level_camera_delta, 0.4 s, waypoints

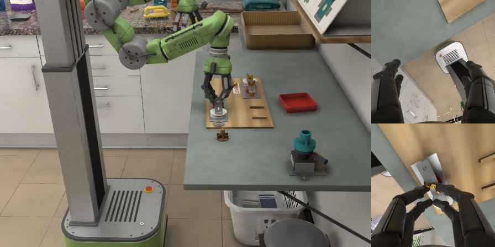R 87 670 1408, -5 99 -11, 90 0 -43, 11, tips 16 -13 147, 18 13 146, -18 7 146, -18 -8 146. L -4 559 1811, 0 100 -2, -57 -2 -82, 126, tips 18 74 147, 18 -74 147, -18 -74 147, -18 74 147. Base. Camera 726, -1 48 88, 100 3 0

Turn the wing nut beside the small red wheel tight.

R502482498499481500518t501492499i500509500m500513501r500488501 L500500500500500500500 B500500500
